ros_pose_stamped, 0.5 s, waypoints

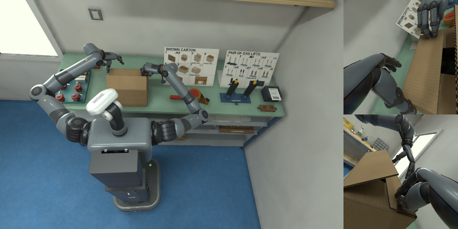R 562 -89 1048, 19 47 -86, 30 81 51, 0, tips 15 47 120, 24 52 125, 6 54 126, -13 51 121. L 613 108 1070, 3 -2 -100, -70 72 -4, 96, tips 18 11 122, 29 -107 123, 6 -107 125, -18 -107 121. Base. Camera -324 -156 2044, 49 -10 -86, -6 -100 8
right_pose: {position: {x: 0.5621, y: -0.0889, z: 1.0479}, orientation: {x: 0.171, y: 0.950, z: 0.257, w: 0.053}}
right_gripper: {position: 0.0000}
right_thumb: {thumb_x: 0.0146, thumb_y: 0.0470, thumb_z: 0.1198}
right_index: {index_x: 0.0239, index_y: 0.0521, index_z: 0.1251}
right_middle: {middle_x: 0.0056, middle_y: 0.0537, middle_z: 0.1257}
right_ring: {ring_x: -0.0130, ring_y: 0.0513, ring_z: 0.1210}
left_pose: {position: {x: 0.6130, y: 0.1079, z: 1.0701}, orientation: {x: -0.375, y: 0.927, z: -0.016, w: 0.008}}
left_gripper: {position: 0.0960}
left_thumb: {thumb_x: 0.0179, thumb_y: 0.0111, thumb_z: 0.1222}
left_index: {index_x: 0.0292, index_y: -0.1069, index_z: 0.1230}
left_middle: {middle_x: 0.0056, middle_y: -0.1066, middle_z: 0.1251}
left_ring: {ring_x: -0.0180, ring_y: -0.1074, ring_z: 0.1207}
base: {forward: 0.0000, left: 0.0000, turn_left: 0.000}

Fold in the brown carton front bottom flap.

right_pose: {position: {x: 0.5625, y: -0.0891, z: 1.0455}, orientation: {x: 0.171, y: 0.950, z: 0.257, w: 0.052}}
right_thumb: {thumb_x: 0.0189, thumb_y: 0.0629, thumb_z: 0.1126}
right_index: {index_x: 0.0228, index_y: 0.0382, index_z: 0.1185}
right_middle: {middle_x: 0.0056, middle_y: 0.0448, middle_z: 0.1218}
right_ring: {ring_x: -0.0126, ring_y: 0.0514, ring_z: 0.1210}
left_pose: {position: {x: 0.5772, y: 0.0592, z: 1.1205}, orientation: {x: -0.525, y: 0.851, z: 0.004, w: 0.004}}
left_gripper: {position: 0.0958}
left_thumb: {thumb_x: 0.0173, thumb_y: 0.0126, thumb_z: 0.1221}
left_index: {index_x: 0.0290, index_y: -0.1062, index_z: 0.1238}
left_middle: {middle_x: 0.0056, middle_y: -0.1067, middle_z: 0.1250}
left_ring: {ring_x: -0.0179, ring_y: -0.1077, ring_z: 0.1209}
